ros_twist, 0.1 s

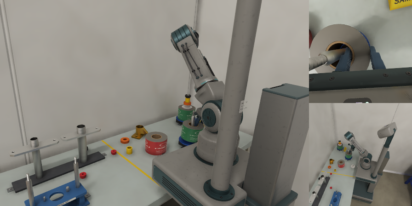R 402 -277 120, 40 2 -92, -3 -100 -4, 38. Base. Camera -399 641 654, 76 -57 -33, -59 -81 4

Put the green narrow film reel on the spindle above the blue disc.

twist: {linear: {x: 0.000, y: 0.004, z: -0.047}, angular: {x: 0.00, y: 0.00, z: 0.00}}
gripper: {position: 0.021}
cmd_vel: {linear: {x: 0.000, y: 0.000}, angular: {z: 0.00}}
